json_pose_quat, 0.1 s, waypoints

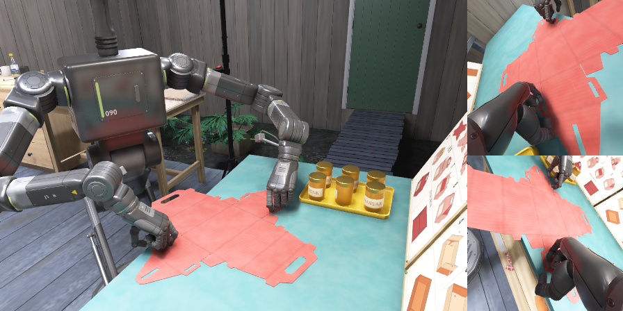R 454 -81 2, -6 -11 -99, 43 90 -12, 19, tips 17 24 106, 16 73 109, 6 44 75, -10 40 66, -21 39 60. L 485 293 3, -6 11 -99, -48 87 12, 20, tips 17 -24 106, 16 -75 110, 6 -43 74, -10 -40 66, -21 -39 60. Base. Camera 1172 -270 554, -78 48 -40, 54 84 -5
{"right": {"position": [0.454, -0.081, 0.002], "rotation": [0.015, -0.221, -0.973, 0.060], "gripper": 0.019, "thumb": [0.017, 0.024, 0.106], "index": [0.016, 0.073, 0.109], "middle": [0.006, 0.044, 0.075], "ring": [-0.010, 0.040, 0.066], "little": [-0.021, 0.039, 0.060]}, "left": {"position": [0.485, 0.293, 0.003], "rotation": [0.015, 0.248, -0.967, -0.059], "gripper": 0.020, "thumb": [0.017, -0.024, 0.106], "index": [0.016, -0.075, 0.110], "middle": [0.006, -0.043, 0.074], "ring": [-0.010, -0.040, 0.066], "little": [-0.021, -0.039, 0.060]}, "base": [0.000, 0.000, 0.000]}

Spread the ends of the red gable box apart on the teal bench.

{"right": {"position": [0.480, -0.063, 0.022], "rotation": [-0.002, -0.183, -0.982, 0.052], "gripper": 0.021, "index": [0.016, 0.075, 0.110], "ring": [-0.010, 0.040, 0.065]}, "left": {"position": [0.482, 0.272, 0.021], "rotation": [0.018, 0.250, -0.966, -0.064], "gripper": 0.023, "index": [0.015, -0.077, 0.111], "middle": [0.007, -0.043, 0.074], "ring": [-0.010, -0.040, 0.065], "little": [-0.022, -0.039, 0.060]}}
